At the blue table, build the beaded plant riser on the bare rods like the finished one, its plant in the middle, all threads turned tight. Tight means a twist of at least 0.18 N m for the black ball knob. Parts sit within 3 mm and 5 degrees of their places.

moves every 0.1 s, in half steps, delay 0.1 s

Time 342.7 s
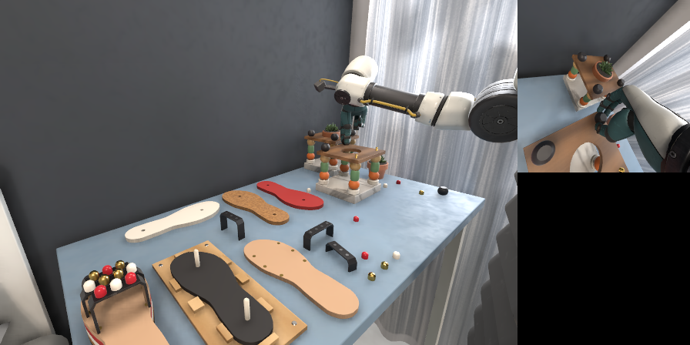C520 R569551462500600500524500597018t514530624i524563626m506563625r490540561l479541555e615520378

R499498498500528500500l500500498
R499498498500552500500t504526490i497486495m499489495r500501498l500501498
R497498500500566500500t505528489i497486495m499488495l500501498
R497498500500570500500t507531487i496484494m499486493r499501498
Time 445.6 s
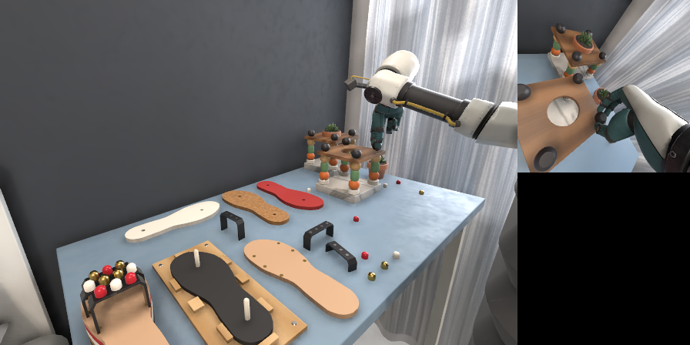C520 R585550442499600500543501590019t516530624i524564625m506564625r490542557l479541552e617525354

R503496498500604497500t500514496i498493498m500494498r500501499
R503496498500560497500
Rt501516495i498493498m500494498
hold
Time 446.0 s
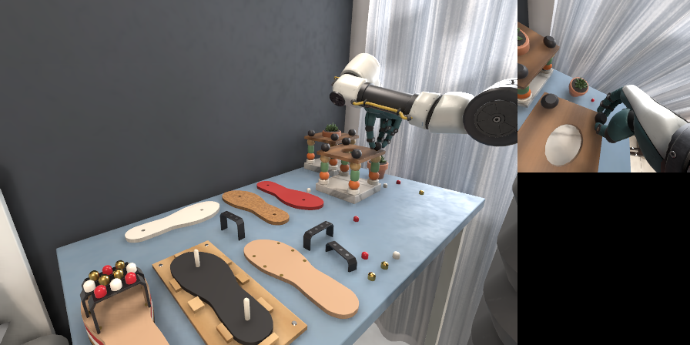C520 R585550442500600500590500543018t515530624i524563625m506563625r490543556l478542551e601518362

Rt501515496
Rt501512497i499494499m500495499
R502496496500496500500t500505499i500497500m500498500
R502496496500490500500t500499500i500501500m500501500
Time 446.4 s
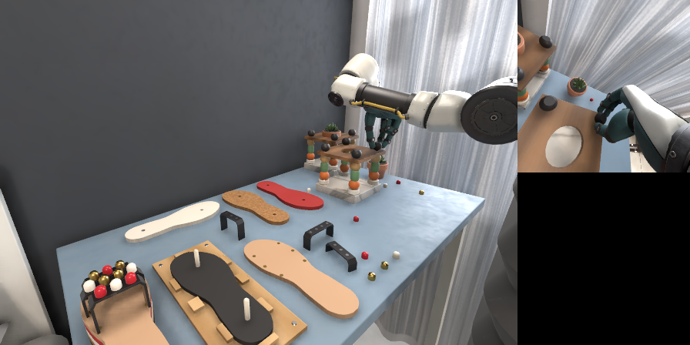C520 R585550442500600500591500542018t515530624i524563626m506563625r490543556l478542551e601518362

R503498498500456500500t500497500i500503500m500503500
R503498498501412502500i499503499m500503499
R502498496501384502500
R502496496501378502500
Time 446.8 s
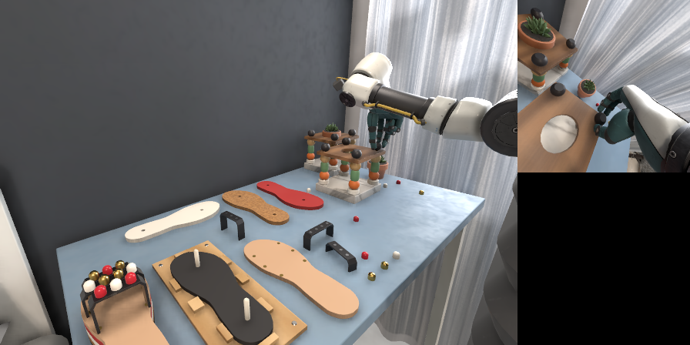C520 R586550442500600500567500574025t515526624i524566625m506566625r490543556l478542551e607522358

R500496500501378502500
R497494500501376502500r500499501l500499501
R496494498501380502500
R496494495501384502500i500501501m500501501r500499502
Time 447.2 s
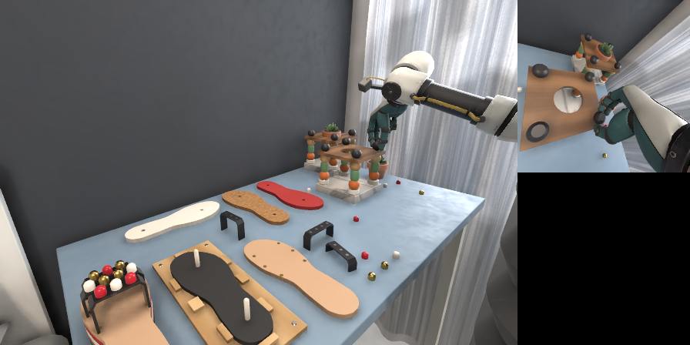C520 R586550442501600499500501600025t515526624i523567625m506566624r490543556l478541551e631525355

R496494495501390502500l500500502
R496492495500392503500r500500502
R496492498501396504500
R496492498501400504500i500499499r500500502l501500501
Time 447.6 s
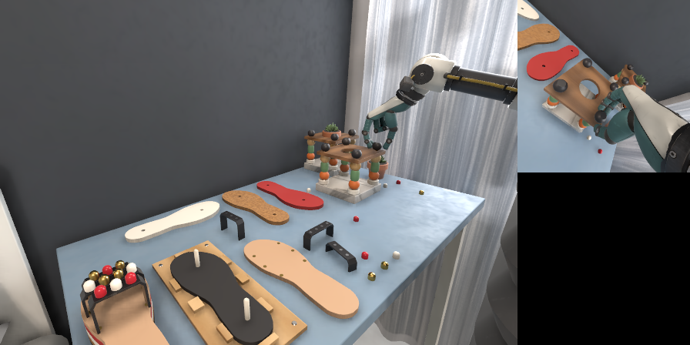C520 R586551442502600499430502572027t515526624i523569626m506567625r490542559l478541553e651515363

R496494498501404504500
R495494496500404503500i500498499
R495492496500400503500l500499501
R498492497500398503500
